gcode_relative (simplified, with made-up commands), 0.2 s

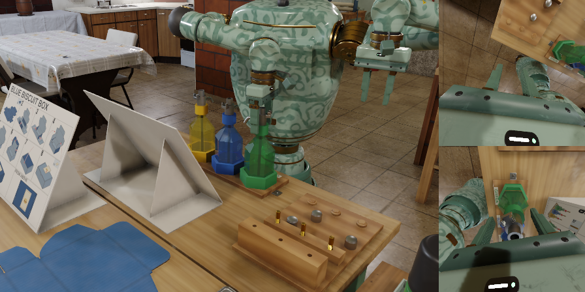R 428 101 191, 0 1 -100, 100 3 1, 75. L 390 379 307, 1 0 -100, 0 -100 0, 39. Base. Camera 1355 536 590, -77 -48 -42, -53 85 1

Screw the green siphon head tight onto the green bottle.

T1 G91 G1 X1.3 Y-0.2 Z0.4
